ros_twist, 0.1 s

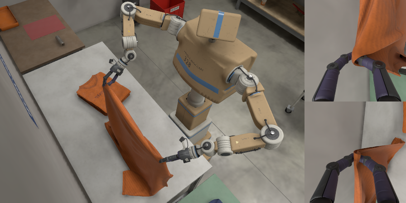R 536 -293 416, 79 0 -61, -61 0 -79, 0, tips 0 -5 148, 0 7 145. L 553 293 418, 76 -45 -46, -52 -1 -85, 0, tips 0 3 145, 0 -7 148. Base. Camera 888 606 1558, -36 -45 -82, -80 60 3

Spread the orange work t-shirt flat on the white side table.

right_twist: {linear: {x: -0.096, y: 0.002, z: -0.102}, angular: {x: -0.01, y: 0.26, z: 0.03}}
right_gripper: {position: 0.001}
right_thumb: {thumb_x: 0.000, thumb_y: 0.000, thumb_z: 0.000}
right_index: {index_x: 0.000, index_y: 0.000, index_z: 0.000}
left_twist: {linear: {x: -0.102, y: 0.000, z: -0.106}, angular: {x: 0.00, y: 0.27, z: -0.09}}
left_gripper: {position: 0.000}
left_thumb: {thumb_x: 0.000, thumb_y: 0.000, thumb_z: 0.000}
left_index: {index_x: 0.000, index_y: 0.000, index_z: 0.000}
cmd_vel: {linear: {x: 0.000, y: 0.000}, angular: {z: 0.00}}
